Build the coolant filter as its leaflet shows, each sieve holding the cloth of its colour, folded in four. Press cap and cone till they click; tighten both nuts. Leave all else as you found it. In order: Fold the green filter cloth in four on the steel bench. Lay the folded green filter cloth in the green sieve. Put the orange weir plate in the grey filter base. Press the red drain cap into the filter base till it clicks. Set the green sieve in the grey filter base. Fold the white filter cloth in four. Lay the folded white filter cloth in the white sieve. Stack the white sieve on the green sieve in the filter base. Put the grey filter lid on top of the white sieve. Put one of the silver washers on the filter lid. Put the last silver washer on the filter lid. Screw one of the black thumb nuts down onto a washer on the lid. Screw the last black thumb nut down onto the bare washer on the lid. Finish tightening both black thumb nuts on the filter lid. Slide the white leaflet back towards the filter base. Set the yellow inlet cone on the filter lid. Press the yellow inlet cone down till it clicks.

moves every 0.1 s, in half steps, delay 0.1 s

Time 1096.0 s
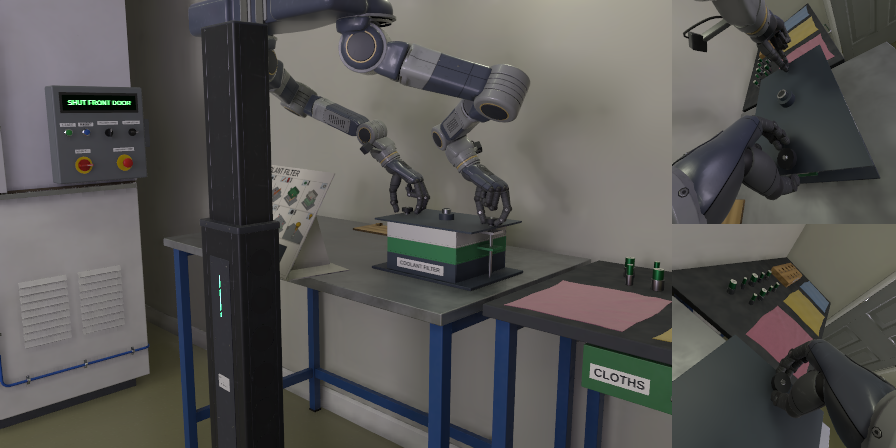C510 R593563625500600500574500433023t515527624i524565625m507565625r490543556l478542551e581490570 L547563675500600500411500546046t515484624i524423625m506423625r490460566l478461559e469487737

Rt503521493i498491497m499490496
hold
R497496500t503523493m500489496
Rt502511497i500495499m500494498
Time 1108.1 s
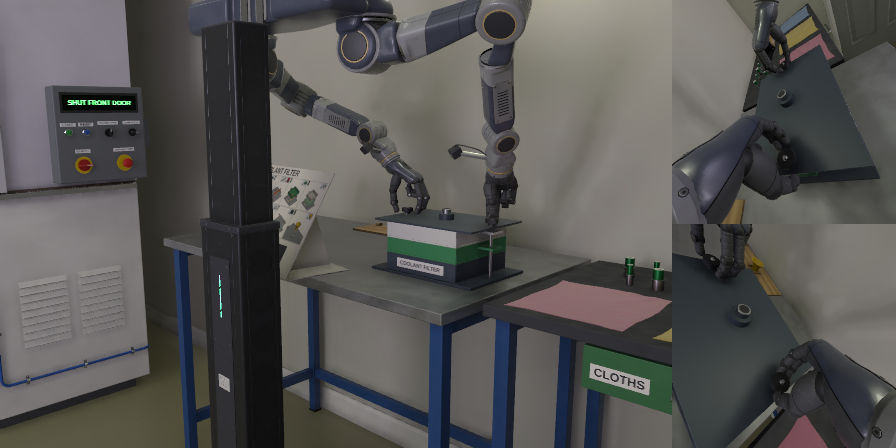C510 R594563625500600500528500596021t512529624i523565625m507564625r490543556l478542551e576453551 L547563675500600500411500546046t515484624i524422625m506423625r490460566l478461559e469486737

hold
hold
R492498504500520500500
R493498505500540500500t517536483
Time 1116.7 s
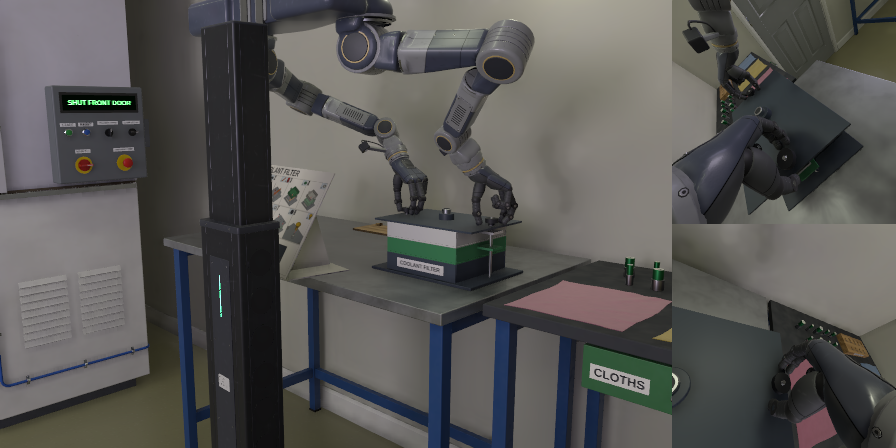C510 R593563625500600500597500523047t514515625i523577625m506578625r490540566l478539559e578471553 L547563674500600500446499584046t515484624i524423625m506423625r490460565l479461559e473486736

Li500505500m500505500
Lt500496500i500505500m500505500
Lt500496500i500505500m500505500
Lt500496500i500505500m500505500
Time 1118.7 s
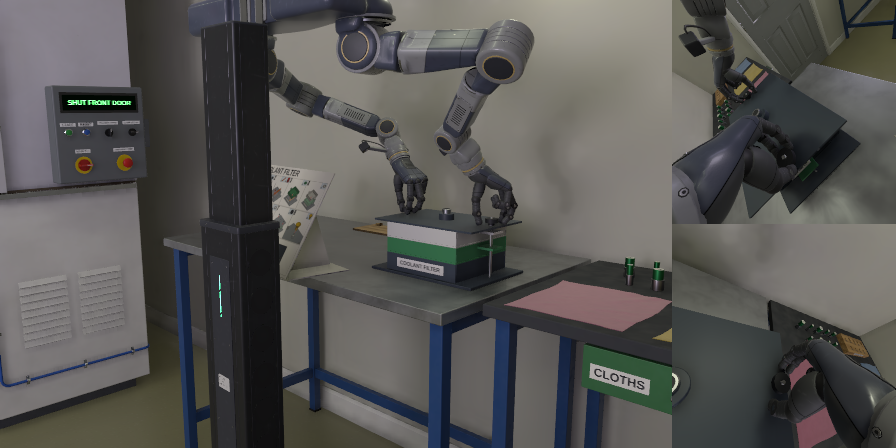C510 R593563625500600500597500523047t514515625i523577625m506578625r490540566l478539559e578471553 L547563675500600500453500588018t517470624i525436625m500438624r490460559l479460553e474487735

hold
hold
L494498498500514500500t500460479r499498499l500499499
L494498498500526500500e516506490
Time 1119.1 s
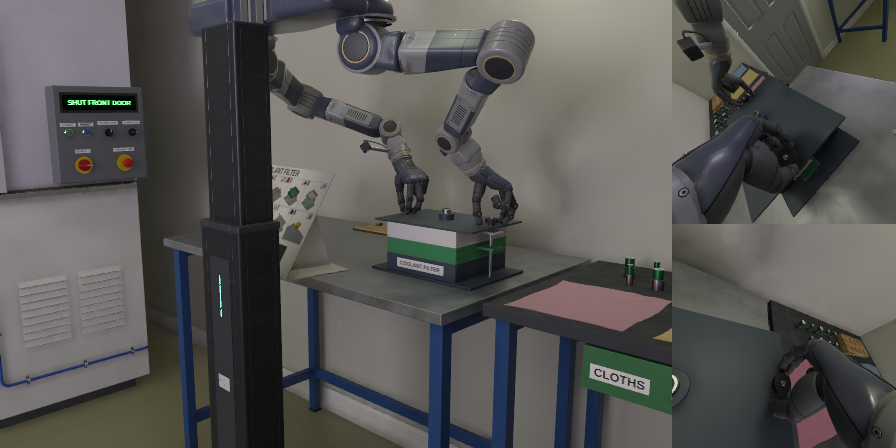C510 R593563625500600500597500523047t514515625i523577625m506578625r490540566l478539559e578471553 L547563675500600500456500590019t520471624i527436625m504438624r490459557l479459551e474488735

L494498498500520500500
Lt498460480
hold
hold
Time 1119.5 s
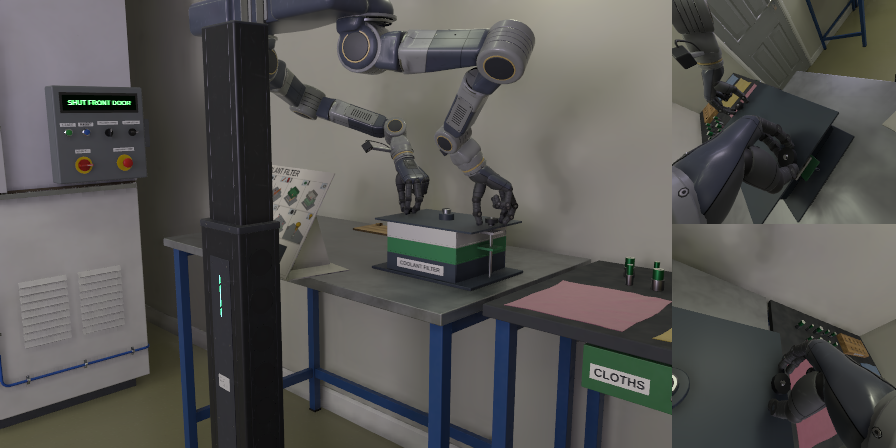C510 R593563625500600500597500522047t514515625i523577625m506578625r490540566l478539559e578471553 L548563675500600500467500594019t519471624i527436625m504438624r490458556l478458551e476489734

L494498498500516500500
L494498498500526500500
L494498498500520500500
hold
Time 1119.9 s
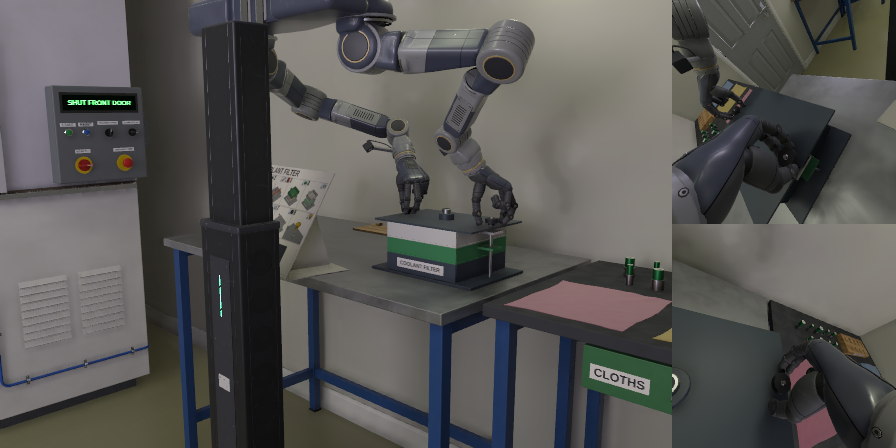C510 R593563625500600500597500522047t514515625i523577625m506578625r490540566l478539559e578471553 L548563675500600500476500597019t519471624i527436625m503438624r490458556l478458551e477490732

Lt497460479i493525489r500499500
hold
L494498498500504500500
L494498498500516500500
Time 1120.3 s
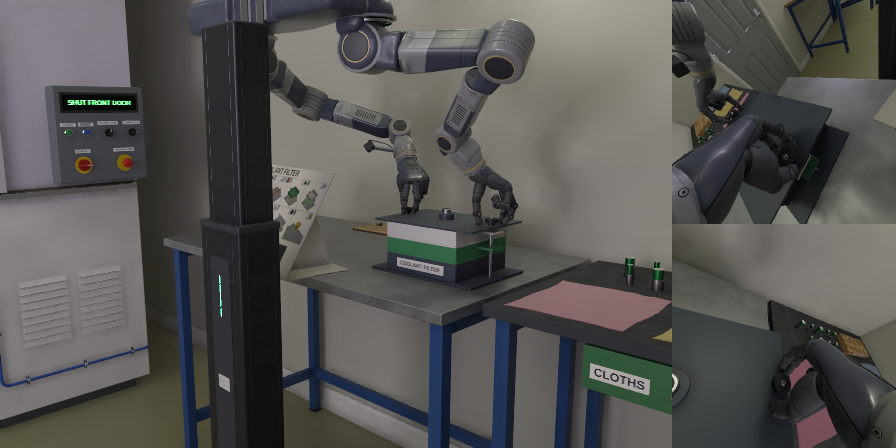C510 R593563625500600500597500523047t514515625i523577625m506578625r490540566l478539559e578471553 L547563675500600500479500598017t517471624i533440624m504437625r490457556l478458551e478490732

L494498498500526500500e524496488
L494498498500520500500i487522490m501521490
hold
Lt501460479i487523489m502521489
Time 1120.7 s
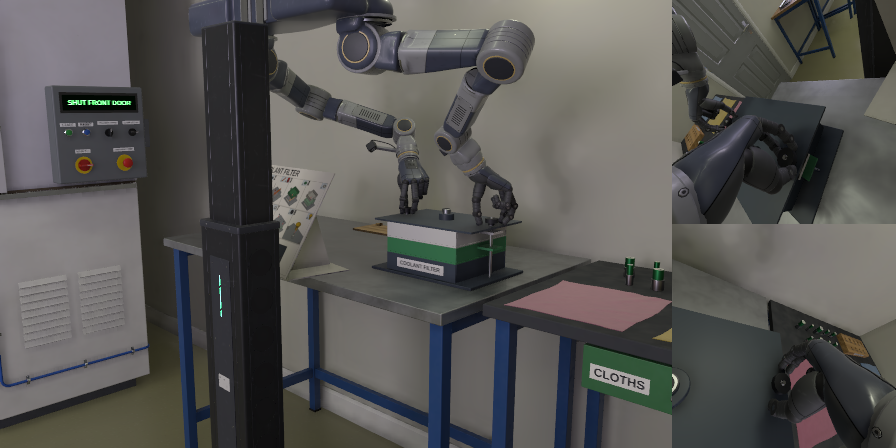C510 R593563625500600500597500523047t514515625i523577625m506578625r490540566l478539559e578471553 L547563675500600500490500600017t516471624i532441624m503437625r490457556l478458551e481489731

L500498497500500500500i489519490m505523487
Lt504461480m506524486
hold
Lt507464484i497516493m501526487
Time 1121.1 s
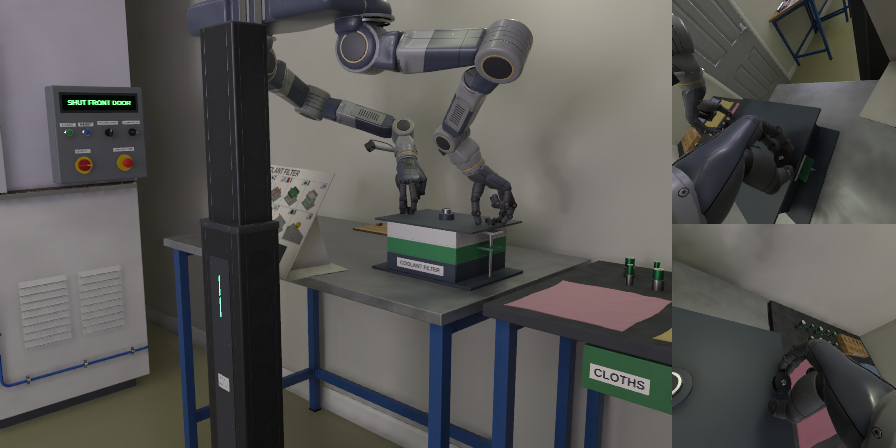C510 R593563625500600500597500523047t514515625i523577625m506578625r490540566l478539559e578471553 L545564675499600500492500600018t510470623i523442624m504432626r490457556l478458551e481490731

Lt504482495i500506498m498512496
Lt502499500i501498501m498499501
Lt502500500i501496501m502497501
Lt501501499i501496500m500496500
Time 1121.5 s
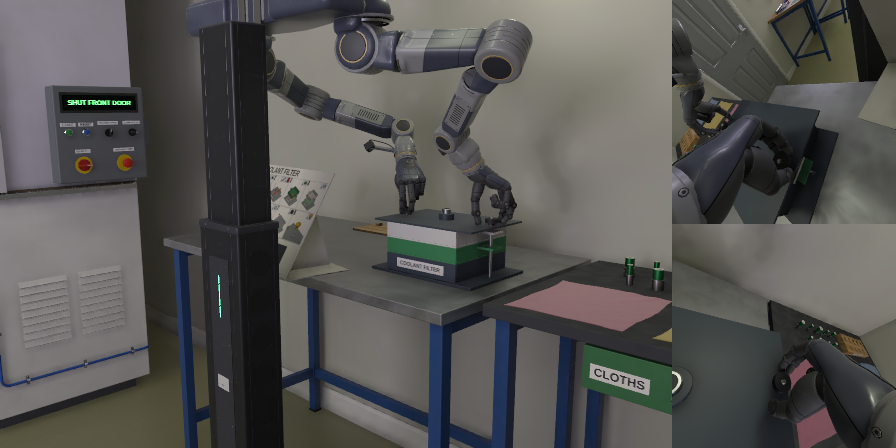C510 R593563625500600500597500522047t514515625i523577625m506578625r490540566l478539559e578471553 L545563674499600500492500600019t509472623i523443624m503433626r490457556l478458551e481490731

Lt500502499i500495500m500496500
Lt502509500i500487501m501490500r500501502l500501501
Lt503512501i500484501m502490500r500500504l501502505
Lt504511501i499484500m502495499r500501505l500501504
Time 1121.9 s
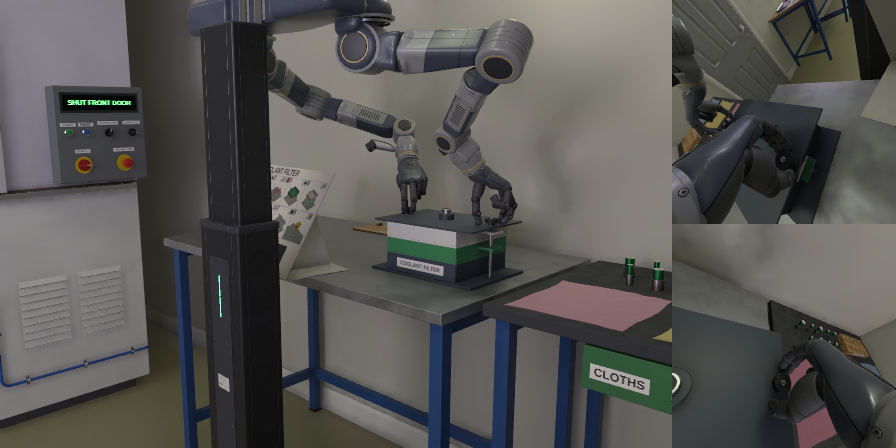C510 R593563625500600500597500522047t514515625i523577625m506578625r490540566l478539559e578471553 L547563674500600500492500600030t511476623i524435625m504427626r490457556l478459551e481489730

Lt503504501i500493500m502500500r500501503l501501506
Lt502499501i499500500m501502500r500503504
Li500503500l501501504
Lr500502503l500500502
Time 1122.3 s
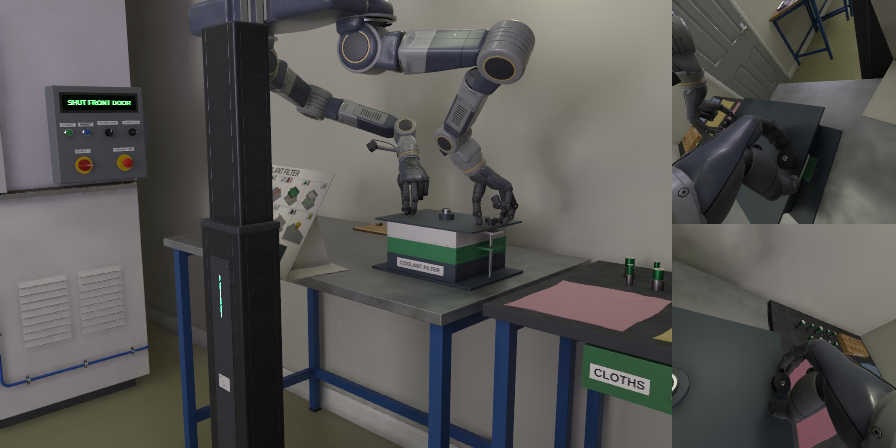C510 R593563625500600500597500522047t514515625i523577625m506578625r490540566l478539559e578471553 L547563674500600500491500600048t515485624i524421625m506422626r490459562l479461557e481489730

Lt500499500r500500502
Ll500500501
Rt501502500i500498500m500498500 Lr500499501
Rt501505500i500495500m500495500 Lr500499501
Rt500505500
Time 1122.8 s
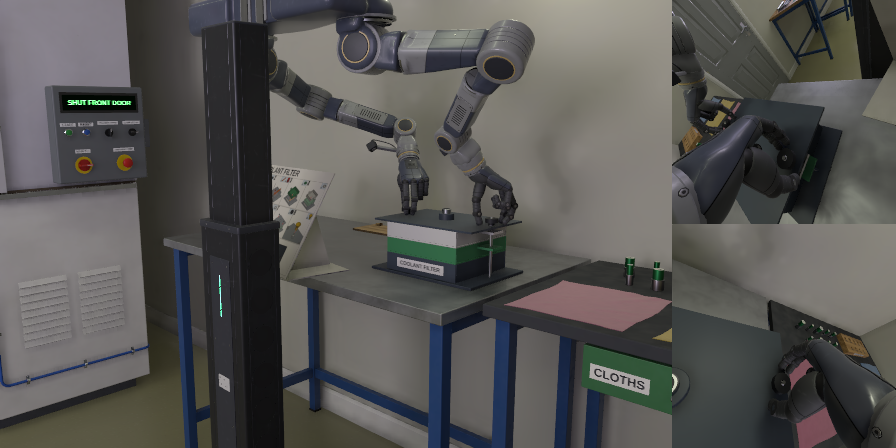C510 R593563625500600500597500522047t515516625i523577625m506578625r490540566l478539559e578471553 L547563674500600500491500600045t515483625i524423625m506423626r490460565l478461559e481489730

Rt500505500i500495500m500495500
Rt500505500i500495500m500495500
Rt500505500i500495500m500495500
Rt500505500i500495500m500495500
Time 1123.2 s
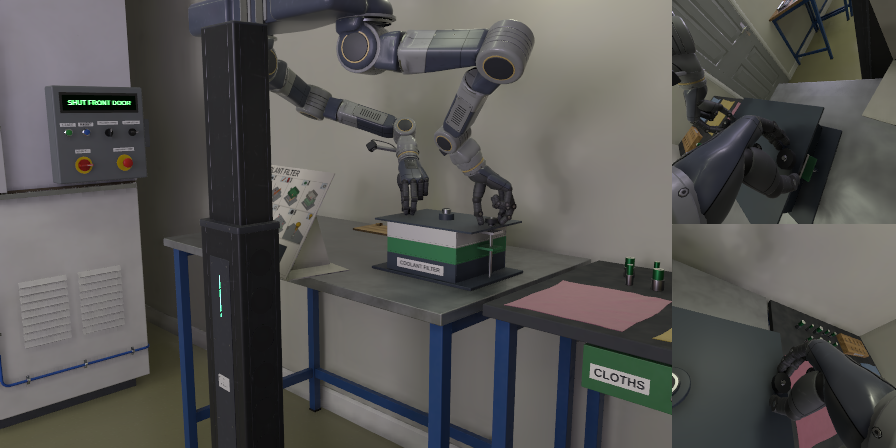C510 R593563625500600500597500523033t515522625i523570625m506571625r490540566l478539559e578471553 L547563675500600500491500600045t515483625i524423625m506423626r490460566l478461560e481489730

Rt500505500i500495500m500495500
Rt500505500i500497500m500495500 L497498500
Rt500504499m500498499
Rt502521493i499490497m500491496r500501498l501501499
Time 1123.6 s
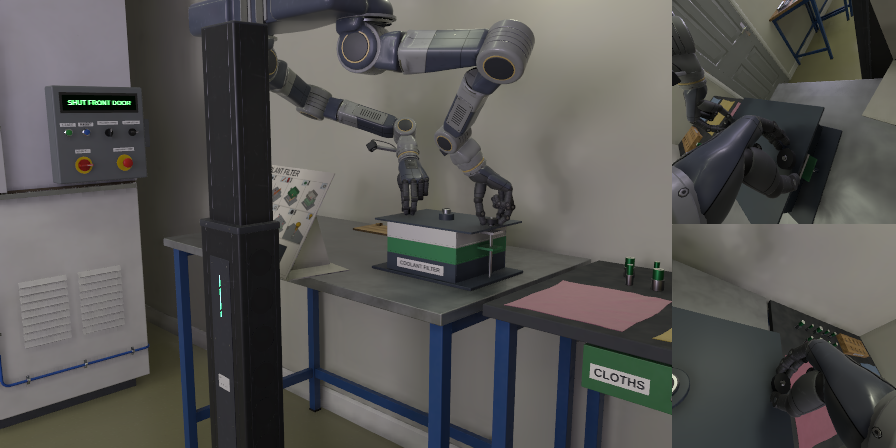C510 R593563625500600500597500522026t515526625i524567626m506567626r490540566l478539559e578471553 L547563675500600500491500600045t515483625i524423625m506423626r490460566l478461560e481489730

Rt504537484i498482493m499483492r500500497l501500497
Rt505543478i497477491m499479490
Rm499479490r500500497l501500497
Rt505542479i496477491m500478490r500500497
Rl501501498
